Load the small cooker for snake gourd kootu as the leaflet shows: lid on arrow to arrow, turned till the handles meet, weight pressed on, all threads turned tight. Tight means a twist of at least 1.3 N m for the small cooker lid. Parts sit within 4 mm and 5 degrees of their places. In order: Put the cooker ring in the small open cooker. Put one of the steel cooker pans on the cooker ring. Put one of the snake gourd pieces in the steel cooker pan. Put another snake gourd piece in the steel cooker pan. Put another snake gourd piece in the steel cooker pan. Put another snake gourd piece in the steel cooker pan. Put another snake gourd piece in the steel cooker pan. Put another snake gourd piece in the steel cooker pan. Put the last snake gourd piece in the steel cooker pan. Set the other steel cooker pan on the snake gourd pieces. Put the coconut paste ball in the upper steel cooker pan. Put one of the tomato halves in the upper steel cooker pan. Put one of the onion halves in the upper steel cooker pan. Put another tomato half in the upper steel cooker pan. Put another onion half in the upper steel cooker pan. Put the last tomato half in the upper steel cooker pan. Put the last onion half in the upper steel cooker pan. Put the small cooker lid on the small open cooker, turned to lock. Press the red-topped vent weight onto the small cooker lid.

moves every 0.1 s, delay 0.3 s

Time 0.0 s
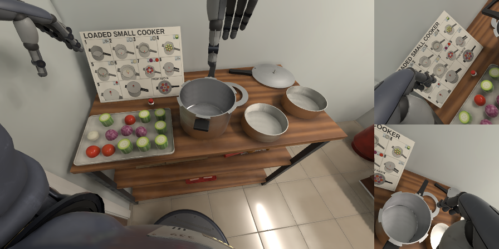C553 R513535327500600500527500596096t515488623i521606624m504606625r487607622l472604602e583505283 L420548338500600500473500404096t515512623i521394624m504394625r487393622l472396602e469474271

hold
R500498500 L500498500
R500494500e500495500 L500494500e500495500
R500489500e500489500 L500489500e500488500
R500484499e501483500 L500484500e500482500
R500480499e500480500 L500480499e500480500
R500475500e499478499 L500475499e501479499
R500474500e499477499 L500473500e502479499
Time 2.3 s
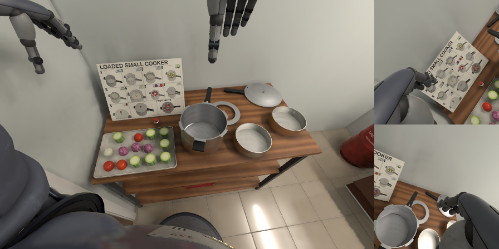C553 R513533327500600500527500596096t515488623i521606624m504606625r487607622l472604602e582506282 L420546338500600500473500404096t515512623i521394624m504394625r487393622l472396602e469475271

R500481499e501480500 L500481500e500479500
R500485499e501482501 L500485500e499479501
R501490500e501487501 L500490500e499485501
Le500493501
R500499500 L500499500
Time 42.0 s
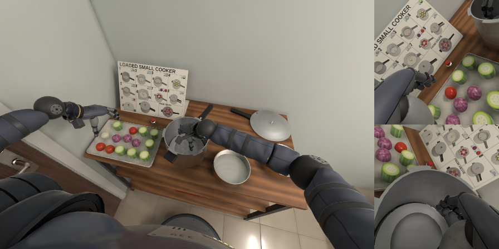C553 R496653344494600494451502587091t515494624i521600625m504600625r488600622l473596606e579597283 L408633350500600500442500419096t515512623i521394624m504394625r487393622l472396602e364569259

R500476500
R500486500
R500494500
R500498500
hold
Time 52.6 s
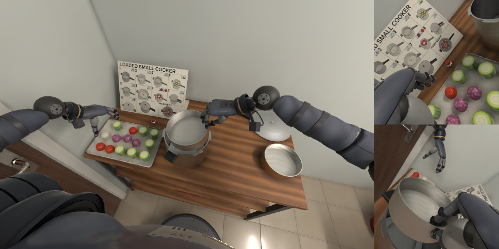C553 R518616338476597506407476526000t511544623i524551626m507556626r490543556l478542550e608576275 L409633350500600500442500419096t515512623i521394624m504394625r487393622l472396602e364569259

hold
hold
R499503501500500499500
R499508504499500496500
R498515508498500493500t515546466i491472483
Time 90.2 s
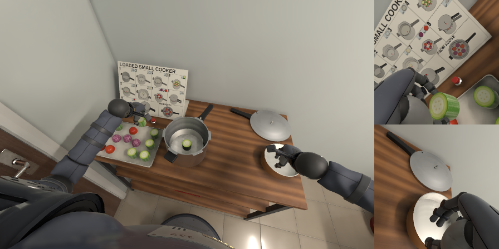C553 R594648313499600500551500586026t515527625i524568625m507567626r490540566l479539559e630577230 L441641368483598505475501403025t515481624i515426625m506455563r490458556l478458551e401615278

L549492476499498500500
L549497476500498500500
L548498477500498500500
L541499480
L533499484500499499500
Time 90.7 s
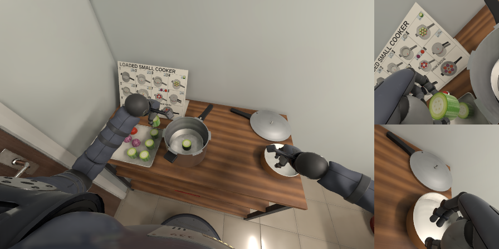C553 R594648313499600500551500586026t515527625i524568625m507567626r490540566l479539559e630577230 L462631357483598504478500402025t515481624i515426625m506455563r490458556l478458551e412619283

L523500488
L514500493
L506500497499499500500
hold
L500500500500500500500
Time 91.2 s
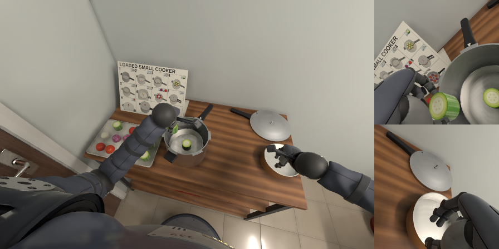C553 R594648313499600500551501586026t515527625i524568625m507567626r490540566l479539559e630577230 L482630347483598504481501402025t515481624i515426625m506455563r490458556l478458551e427624284

hold
hold
L500504500
L500511500
L499523500500501500500
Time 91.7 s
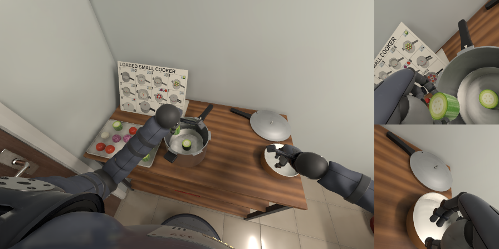C553 R594648313499600500551500586026t515527625i524568625m507567626r490540566l479539559e630577230 L484630346483598503482500402025t515481624i515426625m506455563r490458556l478458551e429624285

L499534499
L499541499
L500544500
L500543500e493503487
L500538500e494502490
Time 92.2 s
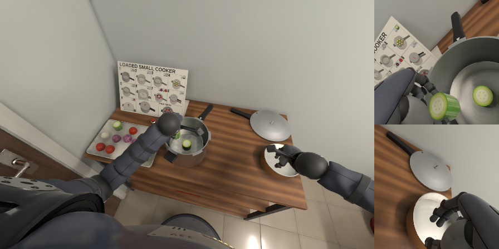C553 R594648313499600500551501586026t515527625i524568625m507567626r490540566l479539559e630577230 L484642346483598503481500402025t515481624i515426625m506455563r490458556l478458551e426625280

L500529500
L500522499t499490499r500499500
L500515499
L500510500t500492499i501509499
L500505500t501497500i500503500
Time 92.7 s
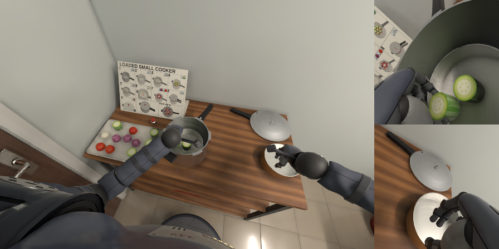C553 R594648313499600500551501586026t515527625i524568625m507567626r490540566l479539559e630577230 L484662346483598503481500402025t515481624i515426625m506455563r490458556l478458551e423627273

Lt501500500i500499500r500501500
Lt501502500i500498500
Lt500503500i500497500
Lt500502500
hold
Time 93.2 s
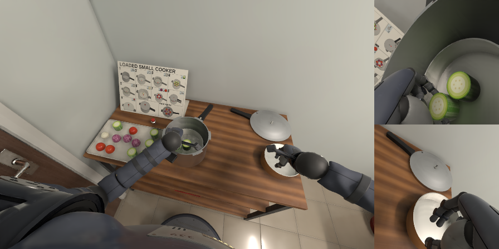C553 R594648313499600500551500586026t515527625i524568625m507567626r490540566l479539559e630577230 L484666346483599504481500402029t515483624i515423625m506455563r490458556l478458551e423627272

Li500499500m500501504r500501503l500501503
Lt500501500m500502507r500501504
Li500499500m500502508r500503505l501502506
Lm500500506r500501506l500501503
Lm500499504l501502503
Lm500499503r500499503l501501503
Lr500500502
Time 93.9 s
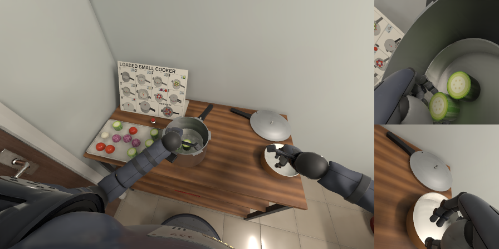C553 R594648313499600500551500586026t515527625i524568625m507567626r490540566l479539559e630577230 L484665346483599503481500402030t515485624i515421625m506457569r490459560l478460554e423627272

L500494500
L500487500l500500501
L500474500
L500461500
L499451500
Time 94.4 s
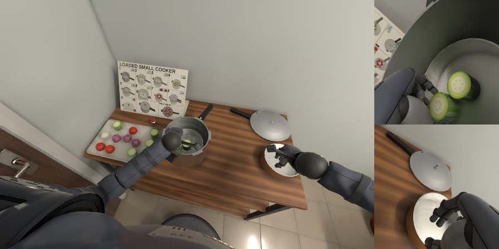C553 R594648313499600500551500586026t515527625i524568625m507567626r490540566l479539559e630577230 L484665346483599503481500402031t515485624i515421625m506456574r490460565l479461559e423627272

L495449499t500503500i500497500e501493520
L481457497498503501500t500505500i500496500e488491515
L465469495496506501500t500504500e473489505
L454487492496508501500i500498500e459488491
L449503491496508501500e451485481
